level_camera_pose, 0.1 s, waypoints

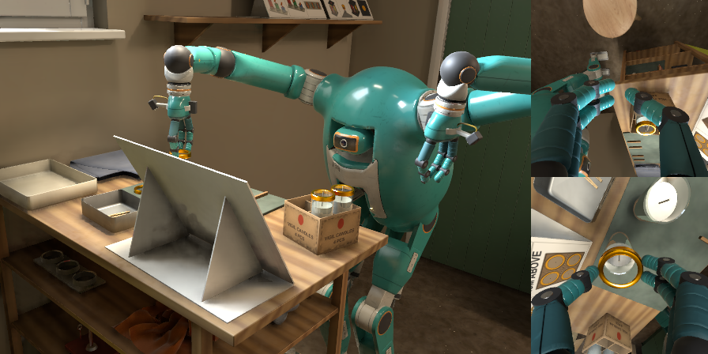R -215 362 1276, -1 100 0, 16 0 99, 52, tips 0 -35 146, 12 35 146, -12 35 147. L 374 330 1036, -5 98 17, -81 6 -58, 12, tips 0 16 146, 12 -14 146, -12 -14 146. Base. Camera 546, 1 32 95, 100 -4 0
R446590569499600500516500599052t500500500i500500500m500500500 L594582509495598517419506442012t500500500i500500500m500500500 B500500500

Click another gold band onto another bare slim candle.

R446593569499600500516500599038t500504499i500497500m500498500 L594583509494599516419505442011i500501500
